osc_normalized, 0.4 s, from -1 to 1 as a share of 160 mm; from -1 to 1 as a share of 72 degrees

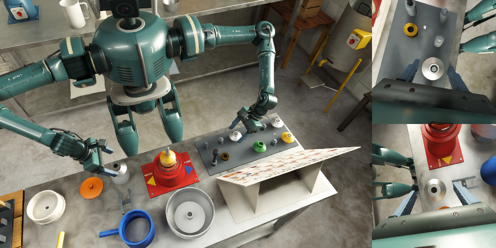R 347 -201 120, 1 49 -87, 100 0 0, 92. L 341 339 35, -1 -49 -87, -100 0 1, 70. Base. Camera 844 -93 926, -57 21 -80, 35 94 1

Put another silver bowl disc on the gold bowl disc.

[0.000, 0.000, 0.000, 0.000, 0.000, 0.000, -0.67, 0.000, -0.002, -0.039, 0.000, 0.000, 0.000, 0.18, 0.000, 0.000, 0.000]
